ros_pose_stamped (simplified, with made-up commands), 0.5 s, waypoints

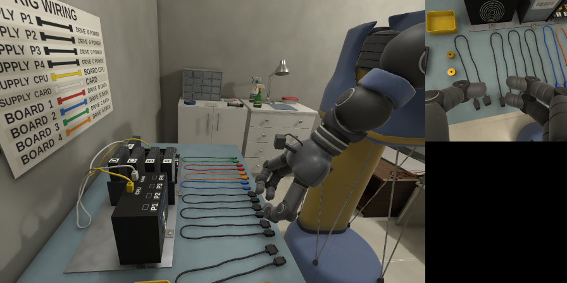R 455 -740 935, -13 -44 -89, -98 18 5, 28, tips 0 -26 159, 15 24 160, -15 25 160. Base. Camera 787 -902 1231, -91 9 -41, 7 100 7
pose: {position: {x: 0.4554, y: -0.7395, z: 0.9348}, orientation: {x: 0.625, y: -0.744, z: 0.133, w: 0.196}}
gripper: {position: 0.0280}
thumb: {thumb_x: 0.0000, thumb_y: -0.0260, thumb_z: 0.1588}
index: {index_x: 0.0152, index_y: 0.0244, index_z: 0.1601}
middle: {middle_x: -0.0152, middle_y: 0.0245, middle_z: 0.1601}
base: {forward: 0.0000, left: 0.0000, turn_left: 0.000}

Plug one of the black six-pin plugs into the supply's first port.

pose: {position: {x: 0.4896, y: -0.6676, z: 0.8610}, orientation: {x: 0.777, y: -0.626, z: 0.048, w: 0.042}}
gripper: {position: 0.0283}
thumb: {thumb_x: 0.0000, thumb_y: -0.0259, thumb_z: 0.1588}
index: {index_x: 0.0152, index_y: 0.0251, index_z: 0.1600}
middle: {middle_x: -0.0152, middle_y: 0.0253, middle_z: 0.1603}
base: {forward: 0.0000, left: -0.0001, turn_left: 0.000}
